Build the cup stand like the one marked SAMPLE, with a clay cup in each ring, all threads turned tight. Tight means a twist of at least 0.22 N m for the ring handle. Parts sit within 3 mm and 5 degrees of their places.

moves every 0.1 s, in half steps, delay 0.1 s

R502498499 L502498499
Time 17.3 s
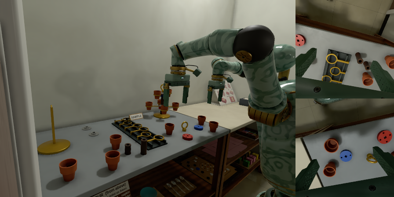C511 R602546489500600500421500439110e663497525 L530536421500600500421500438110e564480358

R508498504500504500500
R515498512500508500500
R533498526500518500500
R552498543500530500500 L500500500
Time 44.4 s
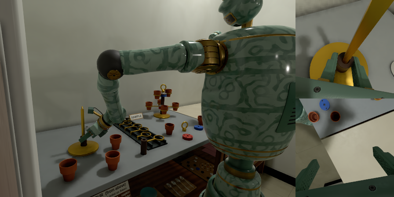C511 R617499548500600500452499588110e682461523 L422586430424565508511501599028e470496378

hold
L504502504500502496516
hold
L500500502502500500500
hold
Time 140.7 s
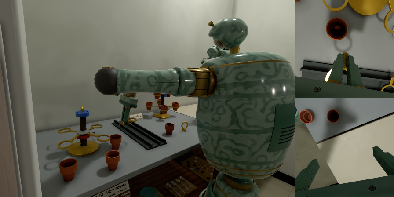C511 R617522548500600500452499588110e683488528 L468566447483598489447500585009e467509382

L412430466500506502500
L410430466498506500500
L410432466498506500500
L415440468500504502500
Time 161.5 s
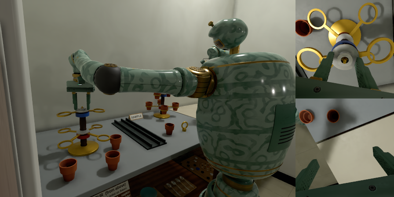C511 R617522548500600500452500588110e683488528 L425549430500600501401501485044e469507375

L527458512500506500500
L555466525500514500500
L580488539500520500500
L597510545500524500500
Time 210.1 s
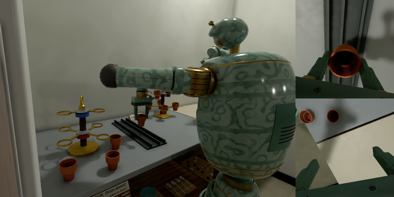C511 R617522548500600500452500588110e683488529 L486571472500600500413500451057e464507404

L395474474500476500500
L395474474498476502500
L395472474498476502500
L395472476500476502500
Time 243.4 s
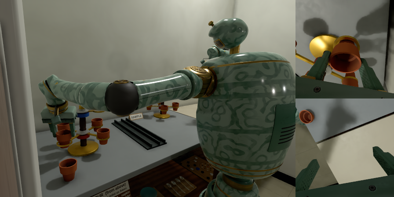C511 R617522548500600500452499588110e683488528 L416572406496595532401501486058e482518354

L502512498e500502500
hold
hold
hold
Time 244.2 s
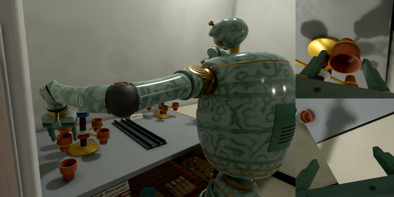C511 R617522548500600500452500588110e683488528 L416575406496594533401501485072e482519354

L502492498
L502484496
L503468490498500500500
L503446484
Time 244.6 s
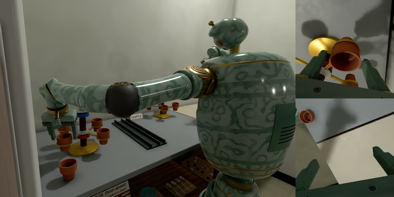C511 R617522548500600500452499588110e683488528 L416573405496594533401501486072e482518354

L515450464492500499506
L534478435480500498500
L548510413470500497500e537506462
L552532407465500495500e539512464
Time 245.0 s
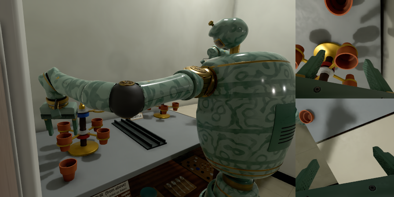C511 R617522548500600500452500588110e683488528 L422567393497598521401500485078e487518348

L549544417467500495500
L538550436474500496500
L526546455482500496500
L514536477490500497500
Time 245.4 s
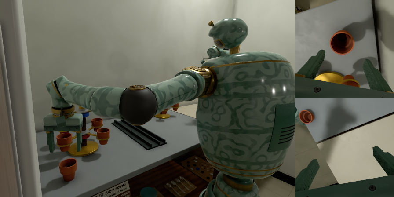C511 R617522548500600500452499588110e683488528 L430576379500600502401500486078e493519343

L505522491
L502510498498500500500
L500500500
hold
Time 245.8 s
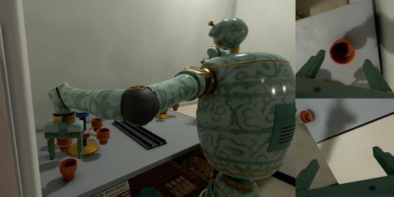C511 R617522548500600500452499588110e683488528 L431579378500600500401500485078e493519343

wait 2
L504506500500500500494
L508516499
L508528497e506514497
Re498504502 L504534498e504518500
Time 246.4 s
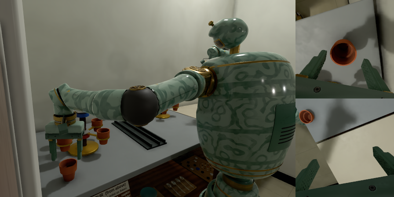C511 R617522548500600500452499588110e683489529 L432581378500600499401500485072e494520342

L502532500
L500526500
L502520498
L500514500502500500477
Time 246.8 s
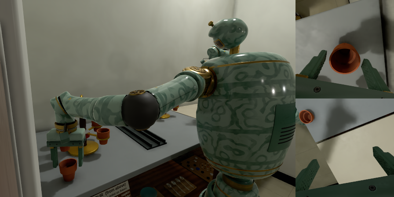C511 R617522548500600501452499588110e683489529 L432588378500600499401500486072e494522343

hold
hold
hold
L500500500500502500492
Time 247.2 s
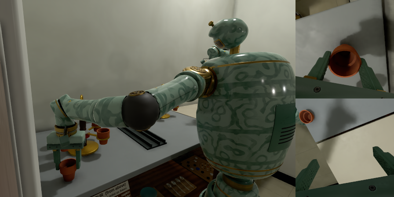C511 R617522548500600500452499588110e683489529 L432589378500600500401500485055e494522343

L500490500
L500474502500506500500
L497448508500516500500
L494424519500528500500e490486505
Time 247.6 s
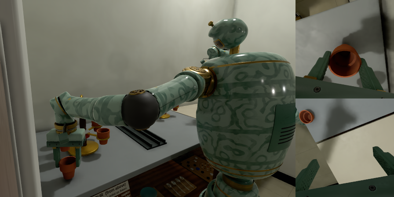C511 R617522548500600500452499588110e683489529 L432585378500600500401500489055e494522343

L489406529498540500500e479484512
Re500500500 L485398538498550500500e470476521
Re500502500 L480400548498554500500e461472532
L477402556500556500500e452472545
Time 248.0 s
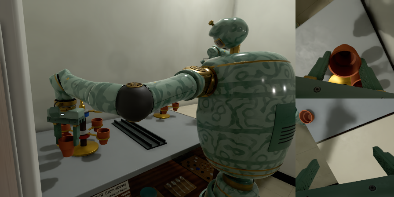C511 R617522548500600501452499588110e683489529 L429566385500600500402500519055e490518345

L474408567500558500500e449474553
L470414571500560500500e448472563
L469422575498558500500
L467424579500558500500
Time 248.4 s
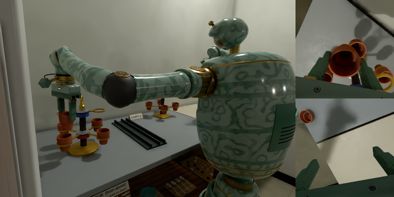C511 R617522548500600501452499588110e683489529 L422545401500600500422500562055e477510359

L466430584500556500500
L466440586500552502500
L467470581500546502500
L472502569500536502500
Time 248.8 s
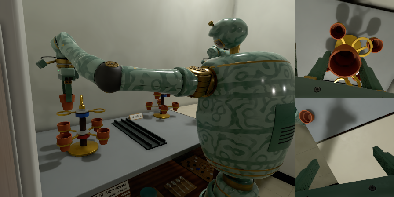C511 R617522548500600501452499588110e683489529 L415534418501600500450500587055e468504377

L482522542500524502500
L491526515500512502500
L498516500
hold
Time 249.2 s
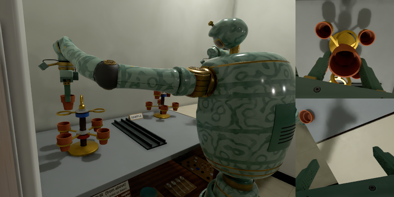C511 R617522548500600500452499588110e683489529 L412538424500600500461500592055e467504382

L500500498500500500500
hold
hold
L494500497
L486502495
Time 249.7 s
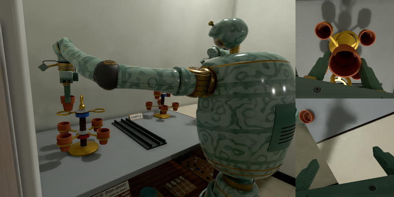C511 R617522548500600500452499588110e683489529 L412538424500600500461500592055e467505382

L481508494502500500500
L481516494
L487522493
L494526497
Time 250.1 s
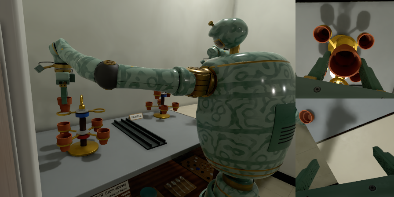C511 R617522548500600500452499588110e683489529 L409540423500600501461500592055e466505384

L500528498
L502528500
L502522498
L502516498
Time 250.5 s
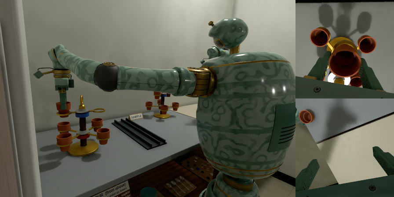C511 R617522548500600500452499588110e683489529 L408547422500600501461499592055e467507382

L502512496
L502510496
L502506498
hold
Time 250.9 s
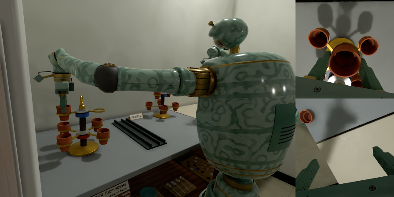C511 R617522548500600500452499588110e683489529 L408549422500600501461499592055e467507381

hold
L502504498500500500517
hold
hold
hold
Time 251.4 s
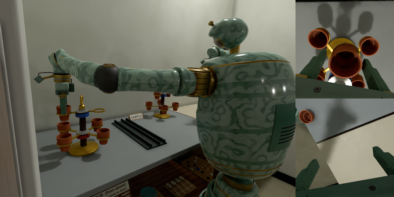C511 R617522548500600500452500588110e683489529 L408550422500600501461499592072e467507381

L500490500
L500480500
L502458500
L504432500
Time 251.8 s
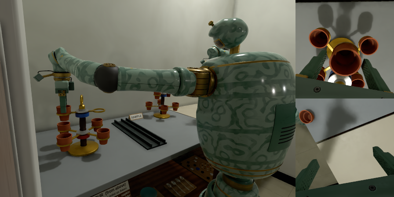C511 R617522548500600500452500588110e683489529 L408546422500600501461499592072e467506382

L517416512502502498500
L537416535502504496500
L563432550500506496500
L587460554500508496500
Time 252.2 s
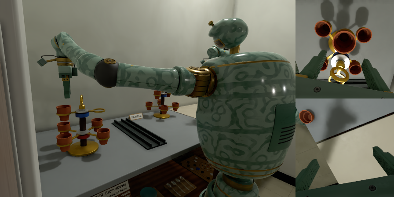C511 R617522548500600500452500588110e683489529 L415530428502600502463499593072e466502385

L605488547502508496500
L612502542501506494500
L614510540501506494500
L614514540501508494500
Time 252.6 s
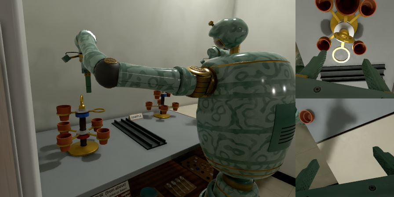C511 R617522548500600500452500588110e683489529 L434528436504600502467499594072e467503380

L616516539501508492500
L614516538501508492500
L616518539501508492506
L616520539503508492500
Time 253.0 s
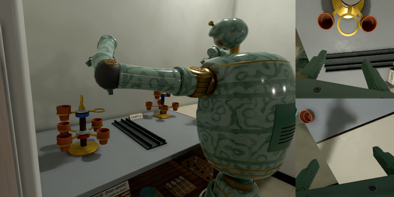C511 R617522548500600500452500588110e683489529 L460532445507600503473499596078e468504378

L614520538503508492500e495492514
Re502496496 L616520535501508492500e494488525
L616518537501510492500e491486535
L616518537501510492500
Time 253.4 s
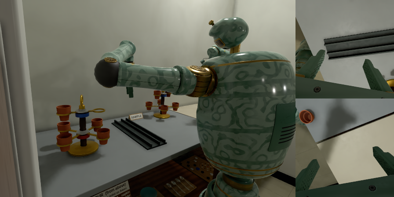C511 R617522548500600500452499588110e683488528 L483536453511599503479499598078e467502383

L614516538501508492500
L616518535501508492500
L616518537501510492500
L616518537501510490500
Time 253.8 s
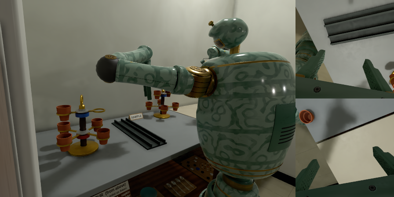C511 R617522548500600501452499588110e683488528 L503538460515599503484500599078e465500393

L616518537501508490500
L616518535501508492500
L618518535501510492500e516488609
L616518535501510492500e524490610
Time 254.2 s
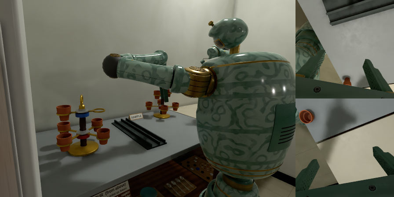C511 R617522548500600500452499588110e683488528 L526542468519598502490500599078e465497413

L616520537503508492500
L616524537501508492500
L614526538501508490500
L614528538501508490500
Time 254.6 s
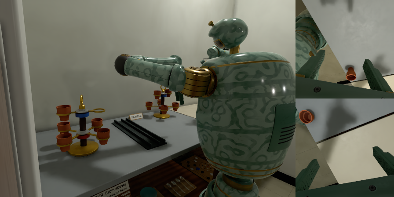C511 R617522548500600500452500588110e683488528 L552547477523597501496500600078e475496442

L612530538501508492500
L610532536501508492500
L610536538501508492500
L610540538501508492500
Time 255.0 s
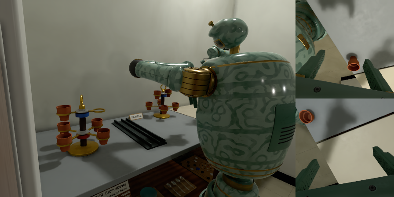C511 R617522548500600500452500588110e683488528 L571553484527596500502500600078e486499457

L608542538499508492500
L606544538499506492500
L604546539501506494500
L604550537501506494500
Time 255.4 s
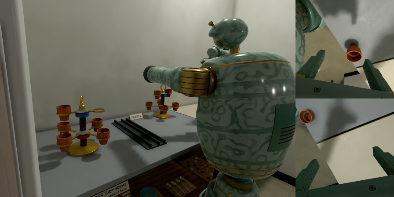C511 R617522548500600500452500588110e683488528 L595564493530595497507501600078e509509474

L595552533501506494500
L581556531501504494500
L556550521501504494500
L531540511
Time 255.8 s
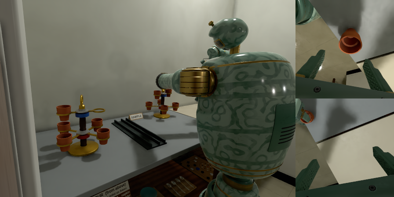C511 R617522548500600500452500588110e683488528 L611574499533594496511500599078e525518479

L512526503
L504512500
hold
hold
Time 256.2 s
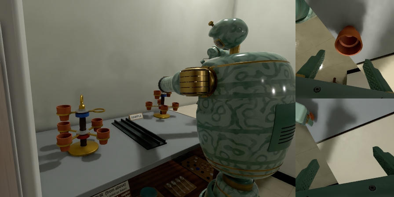C511 R617522548500600500452499588110e683488528 L613578500534594496512500599078e526521479

hold
L496506502500500500494
L490514505
L490526505
L494536503
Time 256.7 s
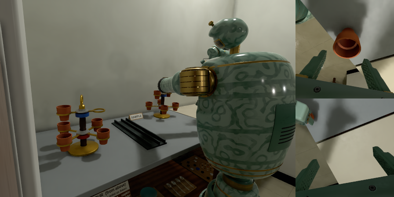C511 R617522548500600500452499588110e683488528 L611580500534594496512500599072e525522478

L498534500
L500528498
L500520498
L500514500
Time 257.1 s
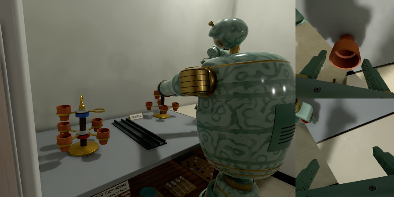C511 R617522548500600500452499588110e683488528 L611587500534594496512500599072e525527477

L500508500
hold
hold
L500498498500500500477
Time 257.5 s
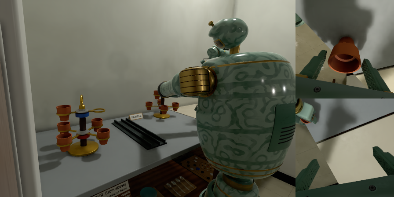C511 R617522548500600500452499588110e683488528 L611588501534594496512500599072e525528477

hold
hold
hold
L500496500
L498488498
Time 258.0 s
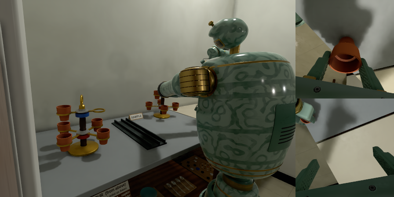C511 R617522548500600500452500588110e683488528 L611588500534594496512500599057e525528477

L494476497500498500490
L471464489500494500500
L444456479500490500500
L417458470500488500500
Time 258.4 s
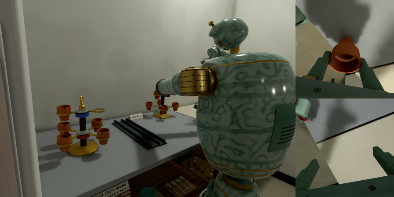C511 R617522548500600500452499588110e683488528 L607583499534594497509500600057e522525477

L402464465500486500500e402476463
L396468461498484500500e399478451
L396468461498484502500
L396468461498484502500
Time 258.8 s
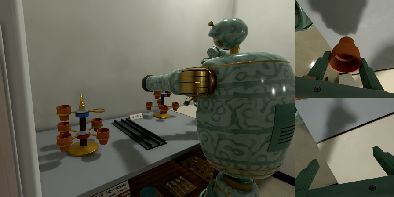C511 R617522548500600500452499588110e683488528 L585574491534594502496500600057e498518467

L394468462500482500500
L394468462500482500500
L394468462498482502500
L396470461498480502500
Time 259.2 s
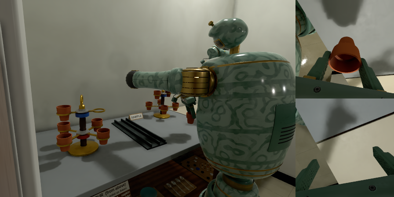C511 R617522548500600500452500588110e683488528 L563568483534594506484499599057e479512449

L394470462498480500500
L394468460498480500500
L394468460498480502500
L394468462500480502500
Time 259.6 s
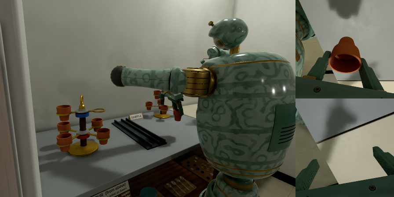C511 R617522548500600500452500588110e683488528 L544562476533594510471500596057e469508431

L394470462500480502500
L394470462498480502500
L394468462498478500500
L392468462498478500500
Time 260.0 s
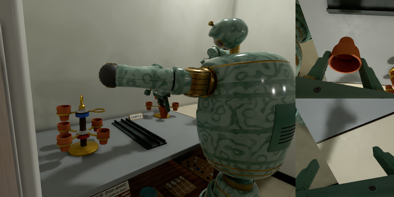C511 R617522548500600500452500588110e683488528 L523556468531594515458500591057e464506405

L394468462500480502500
L392468462500480502500
L392468462498480500500
L392468462498480500500
